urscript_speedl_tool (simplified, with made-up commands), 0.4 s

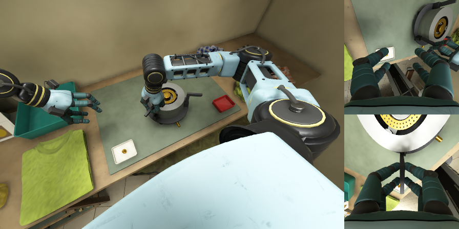R -88 471 322, -15 99 6, 83 16 -53, 3, tips 19 -8 130, 19 11 131, -19 10 131, -19 -9 131. L -305 399 250, 42 88 22, 79 -47 40, 52, tips 19 34 131, 19 -34 131, -19 -34 131, -19 34 131. Base. Head -34 59. Camera 665, 0 86 51, 100 0 0

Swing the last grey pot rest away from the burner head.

right: speedl(in_tool([0.000, 0.011, 0.009, 0.00, 0.00, 0.00]), a=5)
right: rq_move(255)
right: set_thumb([0.000, -0.003, 0.002])
right: set_index([0.000, 0.000, 0.000])
right: set_middle([0.000, 0.000, 0.000])
right: set_ring([0.000, 0.000, 0.000])
left: speedl(in_tool([0.000, 0.000, 0.000, 0.00, 0.00, 0.00]), a=5)
left: rq_move(135)
left: set_thumb([0.000, 0.000, 0.000])
left: set_index([0.000, 0.000, 0.000])
left: set_middle([0.000, 0.000, 0.000])
left: set_ring([0.000, 0.000, 0.000])
set_base([0.000, 0.000, 0.000])
set_head([0.00, 0.00])
